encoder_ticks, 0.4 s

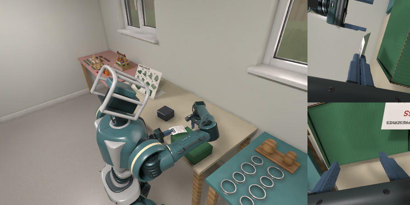R joints 98 11 -108 68 -76 77 57, 541 -42 967, -1 0 -100, 4 100 0, 80. L joints 20 42 -80 124 109 66 -173, 403 78 956, 96 -25 10, 10 -2 -99, 0. Torso joints 428. Base. Camera -176 -657 1829, 44 71 -55, 82 -57 -8
3157,2174,814,2824,1179,2929,2695,80,2281,2523,1139,3454,3285,2797,82,0,428,0,0,2048

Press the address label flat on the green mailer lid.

3157,2174,814,2824,1179,2929,2694,80,2552,2304,867,3348,3477,3102,81,0,427,0,0,2048
